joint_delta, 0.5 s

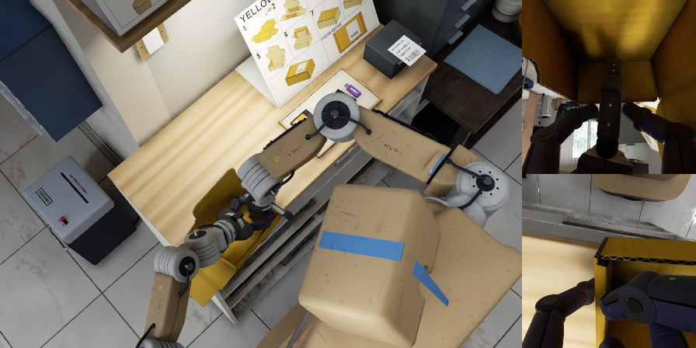R joints 94 -7 -114 79 -70 -1 80, 405 -63 18, 13 -7 -99, -11 99 -9, 3, tips 0 -12 145, 0 7 144. L joints 51 20 -61 93 -51 -10 -39, 395 -53 74, 10 -81 -57, 99 12 0, 27, tips 0 24 145, 0 -20 145. Torso joints 481. Base. Camera -8 224 1347, 33 -24 -91, -69 -72 -6

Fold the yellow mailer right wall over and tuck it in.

R494498496492504498495497t500519490i500474484 L487497491474518510469508t500502501i500494501 B500500500
